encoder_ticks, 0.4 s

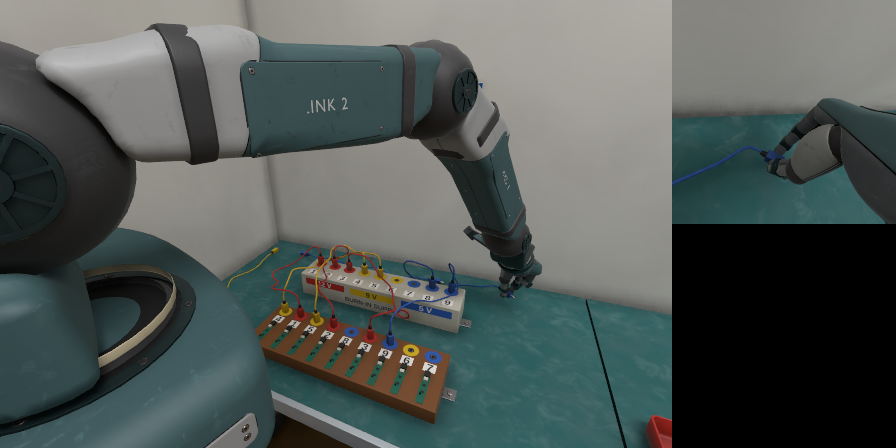R joints 7 82 60 -2 26, 782 -55 45, 13 25 -96, 89 -45 0, 1, tips 14 34 125, 16 56 126, 6 44 68. Torso joints 798. Base. Camera 62 -236 508, 64 66 -39, 70 -71 -6
2123,2976,2730,2030,2341,1,14,34,125,16,56,126,6,44,68,798,0,0,2048

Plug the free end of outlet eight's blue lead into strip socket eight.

2128,2974,2729,2034,2339,0,16,42,123,17,48,123,6,45,65,798,0,0,2048
